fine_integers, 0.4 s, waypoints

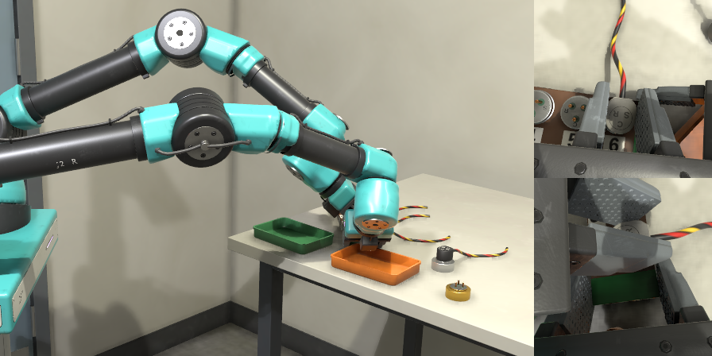R 819 37 26, 4 78 -63, 100 -5 1, 60. L 836 72 56, 73 -3 -68, -4 -100 0, 27. Camera 486 -1563 609, 8 96 -27, 100 -7 2
81921,3735,2569,-17332,-16580,-8373,5977,83620,7168,5636,28694,-651,12455,2717

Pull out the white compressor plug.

81889,3741,1773,-17348,-16571,-8376,4980,83539,7184,6639,28687,-658,12459,0
